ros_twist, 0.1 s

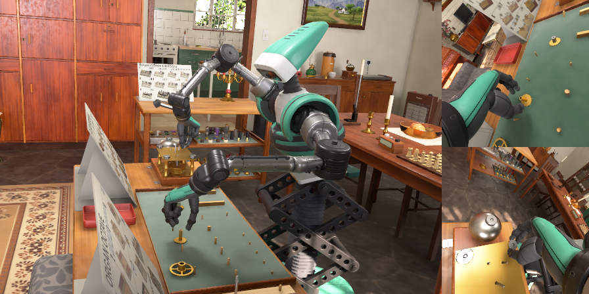R 490 -111 115, 0 0 -100, -48 -88 0, 17, tips 15 29 124, 24 61 126, 6 61 125, -10 43 56, -22 42 50. L 528 504 63, 0 0 -100, -81 58 0, 30, tips 15 -24 124, 24 -69 125, 6 -69 125, -10 -40 66, -22 -39 60. Base. Camera 603 1579 595, -15 -95 -27, -99 13 8

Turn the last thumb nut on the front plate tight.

right_twist: {linear: {x: -0.007, y: 0.000, z: -0.001}, angular: {x: -0.01, y: -0.02, z: -0.06}}
right_gripper: {position: 0.002}
right_thumb: {thumb_x: -0.015, thumb_y: -0.070, thumb_z: 0.022}
right_index: {index_x: 0.007, index_y: 0.047, index_z: 0.018}
right_middle: {middle_x: 0.005, middle_y: 0.040, middle_z: 0.020}
right_ring: {ring_x: 0.000, ring_y: 0.000, ring_z: 0.000}
right_little: {little_x: 0.000, little_y: 0.000, little_z: 0.000}
left_twist: {linear: {x: 0.000, y: 0.000, z: 0.000}, angular: {x: 0.00, y: 0.00, z: 0.00}}
left_gripper: {position: 0.030}
left_thumb: {thumb_x: 0.000, thumb_y: 0.000, thumb_z: 0.000}
left_index: {index_x: 0.000, index_y: 0.000, index_z: 0.000}
left_middle: {middle_x: 0.000, middle_y: 0.000, middle_z: 0.000}
left_ring: {ring_x: 0.000, ring_y: 0.000, ring_z: 0.000}
left_little: {little_x: 0.000, little_y: 0.000, little_z: 0.000}
cmd_vel: {linear: {x: 0.000, y: 0.000}, angular: {z: 0.00}}
